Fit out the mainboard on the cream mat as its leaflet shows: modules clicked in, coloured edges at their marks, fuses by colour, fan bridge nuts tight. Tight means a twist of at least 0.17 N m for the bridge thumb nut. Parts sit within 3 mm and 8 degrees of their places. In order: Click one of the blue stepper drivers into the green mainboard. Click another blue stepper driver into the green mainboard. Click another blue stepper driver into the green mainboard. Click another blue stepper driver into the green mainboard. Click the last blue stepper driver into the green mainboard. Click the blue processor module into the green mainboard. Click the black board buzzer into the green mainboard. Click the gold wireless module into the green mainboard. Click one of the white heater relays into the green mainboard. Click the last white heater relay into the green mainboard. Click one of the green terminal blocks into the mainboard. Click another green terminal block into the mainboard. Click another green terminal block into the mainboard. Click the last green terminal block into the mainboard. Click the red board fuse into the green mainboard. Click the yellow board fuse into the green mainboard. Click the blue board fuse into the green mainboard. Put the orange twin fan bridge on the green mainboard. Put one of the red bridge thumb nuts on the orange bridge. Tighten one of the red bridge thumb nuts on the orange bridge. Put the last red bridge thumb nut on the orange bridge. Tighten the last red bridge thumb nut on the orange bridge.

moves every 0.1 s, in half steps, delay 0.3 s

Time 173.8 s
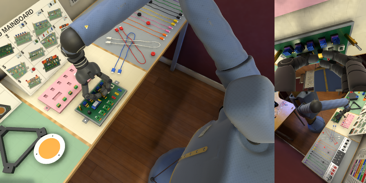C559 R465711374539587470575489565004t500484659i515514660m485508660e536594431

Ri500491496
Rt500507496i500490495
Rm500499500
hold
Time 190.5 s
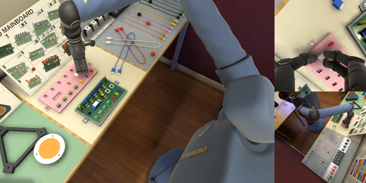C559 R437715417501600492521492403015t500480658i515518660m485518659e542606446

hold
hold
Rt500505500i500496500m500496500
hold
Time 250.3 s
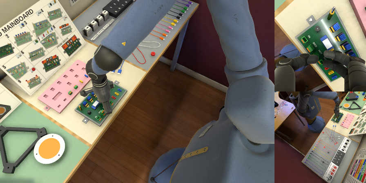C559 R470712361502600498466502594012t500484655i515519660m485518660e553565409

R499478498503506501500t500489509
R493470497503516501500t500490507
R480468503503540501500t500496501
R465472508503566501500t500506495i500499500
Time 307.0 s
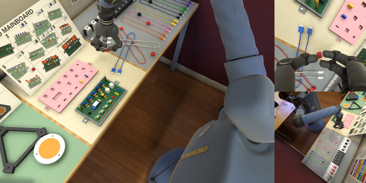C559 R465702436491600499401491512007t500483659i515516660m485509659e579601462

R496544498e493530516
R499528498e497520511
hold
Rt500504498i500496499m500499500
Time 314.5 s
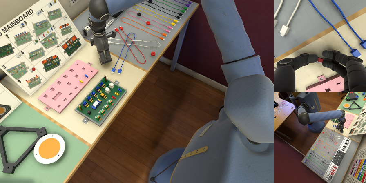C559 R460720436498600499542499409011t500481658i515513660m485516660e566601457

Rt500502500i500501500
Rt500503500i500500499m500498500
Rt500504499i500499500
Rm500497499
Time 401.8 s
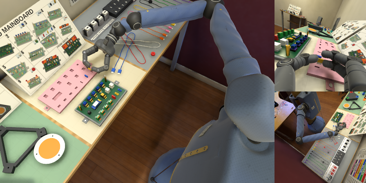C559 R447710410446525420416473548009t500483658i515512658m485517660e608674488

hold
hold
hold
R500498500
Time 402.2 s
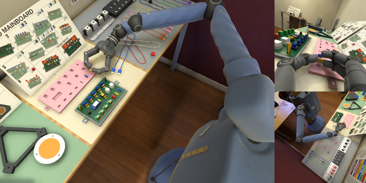C559 R448711410445523420417473549008t500483659i515511658m485517660e610676488

R499498503
R501500502
hold
R501500497
hold
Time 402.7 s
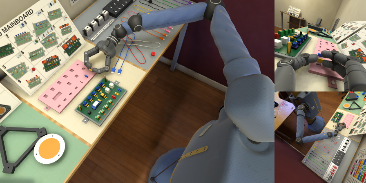C559 R448712411445523419417473549008t500483659i515511658m485517660e610677488

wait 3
R501500497
hold
R501502497
hold
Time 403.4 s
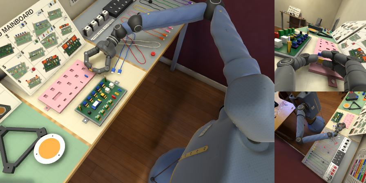C559 R448712411445523419417473549008t500483659i515511658m485517660e610677488

R502502499
hold
hold
R499496498
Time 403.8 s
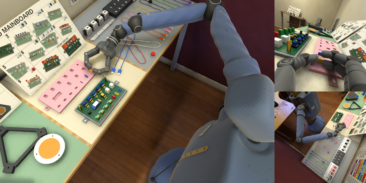C559 R448713411445523419417473549008t500483659i515511658m485517660e610677488

hold
hold
hold
Rt500502499m500497499
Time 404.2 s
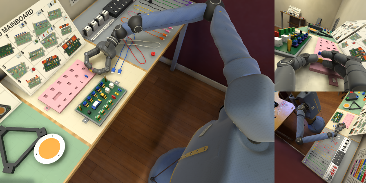C559 R448713411445523419417473549008t500483659i515511658m485517660e610677488

Rt500500499m500499500
Rt500498500i500502500m500502500
Rt500497500i500503500m500503500
Rt500495500i500507500m500506500
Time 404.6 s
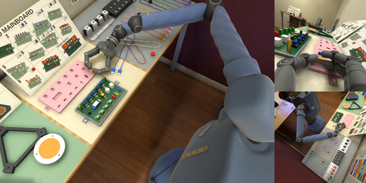C559 R448713411445523419417473549009t500483659i515511658m485517660e610677488

Rt500495500i500508501m500504500
Rm500502500
Rt500499500i500504502
Ri500502501
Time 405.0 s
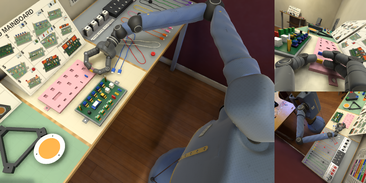C559 R448713411445523419417473549017t500479659i515516658m485521660e610677488

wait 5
R503486501t500501499m500499500
R505474504502500499500
R510462508508502495500t500501500
R510458508516502488500
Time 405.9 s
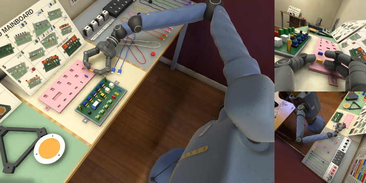C559 R448713411445523419417473549022t500477659i515521660m485522660e610677488

R505462504530504476500e482434497
R500470500544504468500e455428495
R500474500549502465500e429426488
R500480500550492467500e406406478
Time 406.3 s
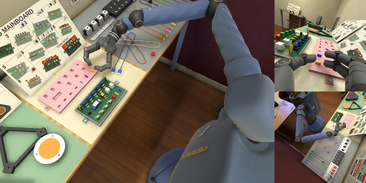C559 R450707413446530421416474548021t500478659i515521660m485521660e611672488

R498486497549484469500e392386466
R497488495550478471500e385368452
R497490495552470474500
R496490493554460478500
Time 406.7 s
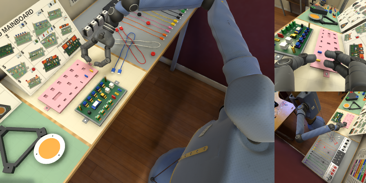C559 R450703414456563436411480541020t500478659i515521660m485521660e598656486

R496492493555450482500
R497494492556438488500
R497496492553424495500
R497498492546414502500
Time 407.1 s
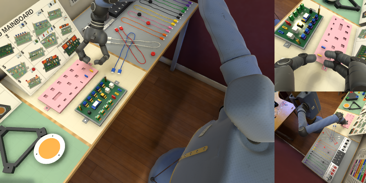C559 R450702414481588456402486515020t500478659i515521660m485521660e575629474

R499502494535408507500
R502504496519404507500
R501504497509404504500e486474473
R498504497503404501500
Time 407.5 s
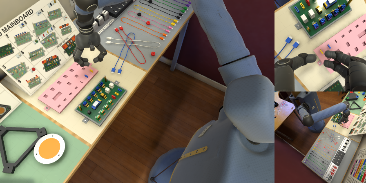C559 R450701414498599485409492460020t500478659i515521660m485521660e557608456

R499504494500402500500e486476473
R500504496500402500500
R500502496500404500500
R499504498500404500500e484474470
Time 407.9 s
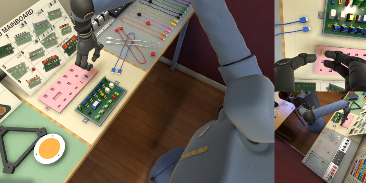C559 R450703413501600493457495410020t500478659i515521660m485521660e554601450

R499506498499404498500
R500504496500402500500
R501504494498402501500e490474469
R501502497498404501500
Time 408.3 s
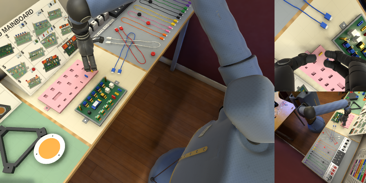C559 R450704413505600495527494404020t500478659i515521660m485521660e551595444

R501502497500404500500
R500506496500404500500e492472465
R500504496498404501500
R501504497498404501500
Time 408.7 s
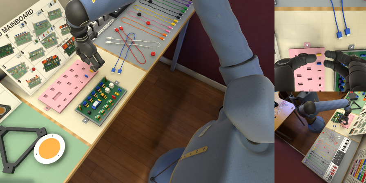C559 R450705413507600498583493445020t500478659i515521660m485521660e549588437

R502504496498402501500e501474471
R502504496500402500500
R500502496500404500500
R501504497498404501500
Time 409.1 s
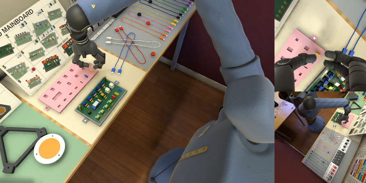C559 R449707413506600502599493513020t500478659i515521660m485521660e549582430

R502504499498404501500e509476480
R502504499498404501500
R501502494498404501500
R501504497498404501500e510482482
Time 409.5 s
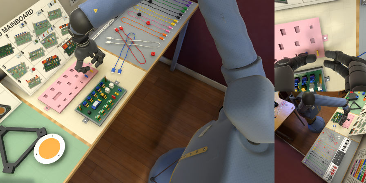C559 R449708413504600505566494575020t500478659i515521660m485521660e550576424

R502502499498406501500
R502502499498412501500e510508520
R501502497498424501500e510530550
R500502500498448501500
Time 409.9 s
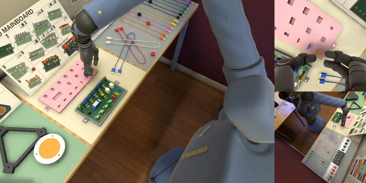C559 R449710413499600504501496600020t500478659i515521660m485521660e552571419

R499500498500468500500
hold
R501496497500496500500
hold
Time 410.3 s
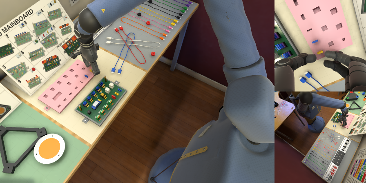C559 R449711413497600502449497586020t500478659i515521660m485521660e554573423

hold
R501504497511504495500
R500510496520504490500
R497514495518502491500
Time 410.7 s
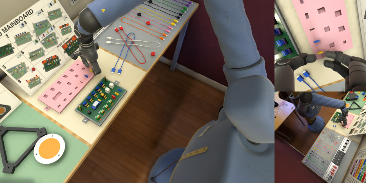C559 R449711413497600502443497582020t500478659i515521660m485521660e554573423

R500516500510502496500
R504514502503502498500
R503510501
hold
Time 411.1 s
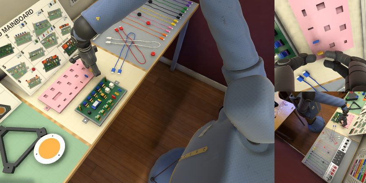C559 R449713413501599511445492583020t500478659i515521660m485521660e547571415

R501500497
R501498497
hold
R499498498
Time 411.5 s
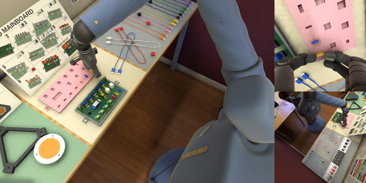C559 R449716413503599512445491583020t500478659i515521660m485521660e545573414

hold
hold
R500498496
R499498494502500499500
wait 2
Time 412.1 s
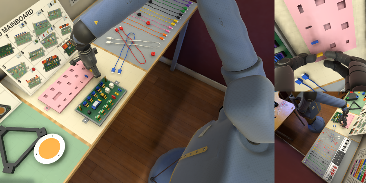C559 R449716413502599512445491583020t500478659i515521660m485521660e545573414

hold
Rt500505500i500495500m500495500
hold
Ri500495500m500495500
Rt500499500i500501500m500495500
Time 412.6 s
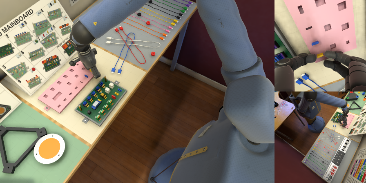C559 R449716413503599513445491583020t500478659i515521660m485521660e545573414

Ri500501500m500495500
Rm500495500
Rm500495500
Rt500501500m500498500
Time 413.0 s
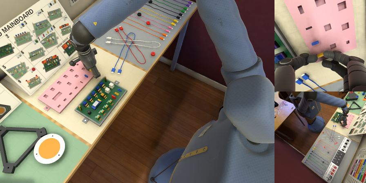C559 R449716413503599513445491583012t500481659i515518660m485515660e545573414

Rt500503499i500498499m500499499
Rt500505498i500496499m500498499
Rm500498499
Ri500496499
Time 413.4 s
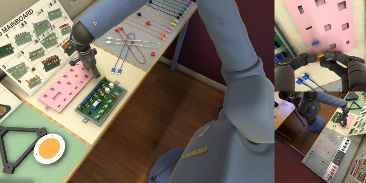C559 R449716413503599513445491583011t500481659i515519660m485509660e545573414

R501492497t500504498m500499499
R502482499i500496498
R504464495
R511446488501500502500i500495498
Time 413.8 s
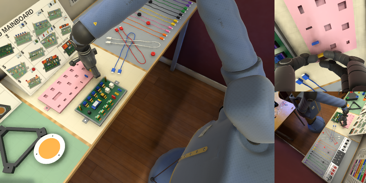C559 R449716413503599513445491583008t500483658i515518660m485508659e545573414

R527436471
R547438454501500502500
R559450440501502502500
R568464432501502502500e546488525
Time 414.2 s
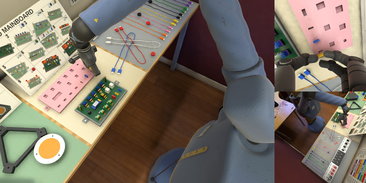C559 R450709412502599513445490583007t500483658i515518660m485507659e548569412

R570480428501502502500e541498536
R573496428501502502500
R572510427
R572522427501500502500
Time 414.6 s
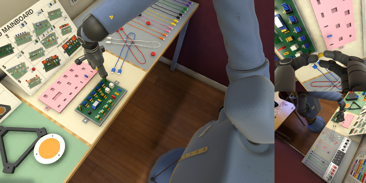C559 R462699400500599514446488584007t500483658i515518660m485507659e560562412

R561534439e503502505
R547546454500502500500e487510506
R527546471e478516509
R512536485e479516511
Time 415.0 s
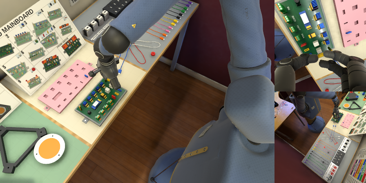C559 R477701385498599516447486584007t500483658i515518660m485507659e566561415

R504522495e486512511
hold
hold
hold
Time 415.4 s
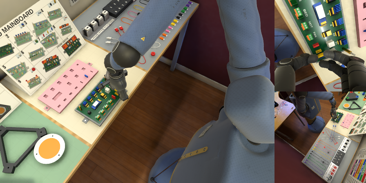C559 R483710379498599516448486584007t500483658i515518660m485507659e563562415

hold
R501500494498502501500
R502500492498504501500
R501502494
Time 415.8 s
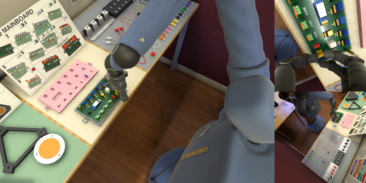C559 R483711379498599515448486584007t500483658i515518660m485507659e562563416

hold
hold
R501498497
hold
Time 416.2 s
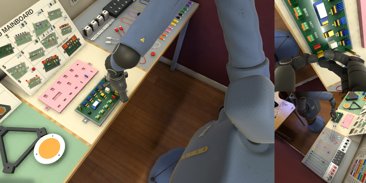C559 R484712378498599515450486585007t500483658i515518660m485507659e562564416

hold
hold
R501500497
R501502497
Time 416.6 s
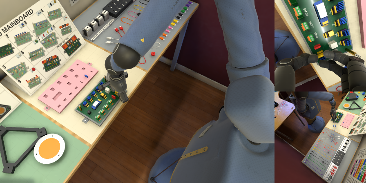C559 R484712378498599515450486585007t500483658i515518660m485507659e562564416

hold
R502502499
R502504499
hold
hold
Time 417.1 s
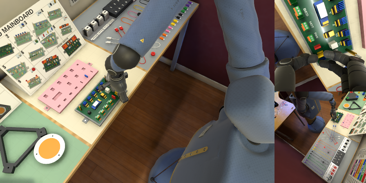C559 R484712378498599515450486585007t500483658i515518660m485507659e562564417

hold
hold
R499498498500496500500
R499498498500494500500t500502500
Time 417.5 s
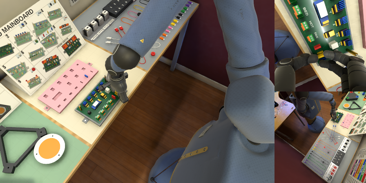C559 R484713378498599515450486585006t500484658i515518660m485507659e561564417

R501498497500494500500
R501500497500494500500
hold
hold
R500496500
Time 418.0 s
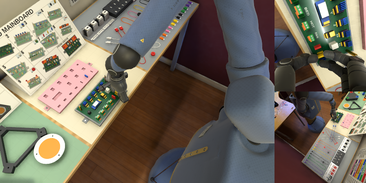C559 R484713378498599514447487584006t500483658i515518660m485507659e562564417

hold
R502496499500502500500
R502496496
hold
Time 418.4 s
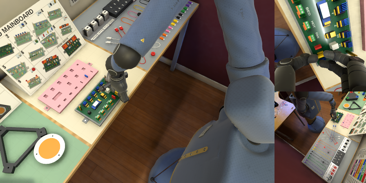C559 R483713378497599514445487583006t500483658i515517660m485507659e562564417

hold
hold
R501498497502502499500
hold
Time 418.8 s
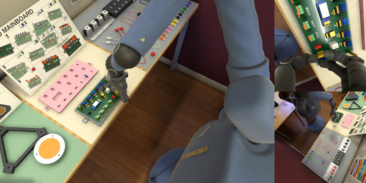C559 R484712378498599514446487583007t500483659i515517660m485507659e562564417

R501500497501502502500
hold
hold
hold
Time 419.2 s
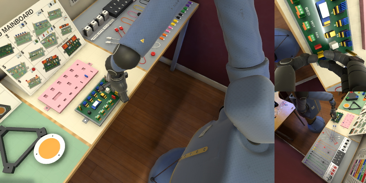C559 R484712378498599515447487584007t500483659i515517660m485507659e562564417

hold
R502500499
R502502499
hold
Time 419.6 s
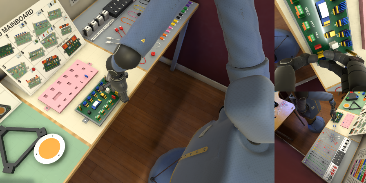C559 R484712378497599515447486584007t500483659i515517660m485507659e562564417

hold
hold
R499500498500496500500
hold
R501500497500494500500
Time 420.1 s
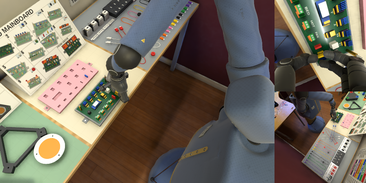C559 R484713378497599515447486584006t500483658i515517660m485507659e562564417

hold
hold
R501502497
hold
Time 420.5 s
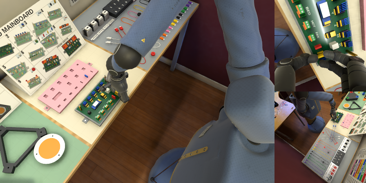C559 R484713378497599514445486582006t500483658i515517660m485507659e562564417

R502502499
hold
hold
hold
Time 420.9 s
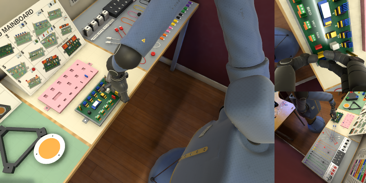C559 R484713378497599514444486582006t500483658i515517660m485507659e562564417

R499502498t500505498i500493497m500498499
Rm500497499
R500504500502502499500
hold
